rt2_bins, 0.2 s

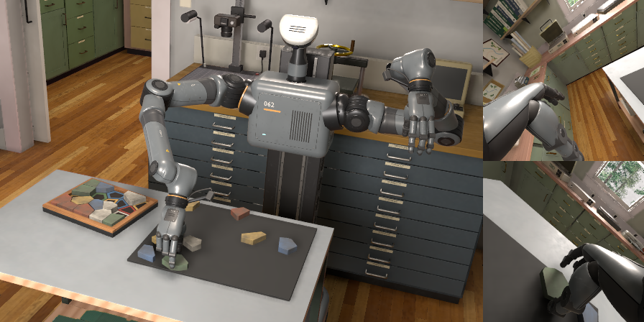R 673 -173 41, 2 0 -100, 100 7 2, 44, tips 17 4 124, 27 87 125, 6 44 75, -13 41 66. L 370 401 384, 0 0 -100, -96 -29 0, 96, tips 17 13 122, 29 -106 123, 6 -107 125, -18 -107 121. Base. Camera 1947 373 990, -87 -25 -42, -30 95 6

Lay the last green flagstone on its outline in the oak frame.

0 127 128 121 128 128 128 146 128 129 128 129 127 128 128 128 128 128 128 128 128 128 128 128 128 128 0 128 128 128 128 128 128 128 128 128 128 128 128 128 128 128
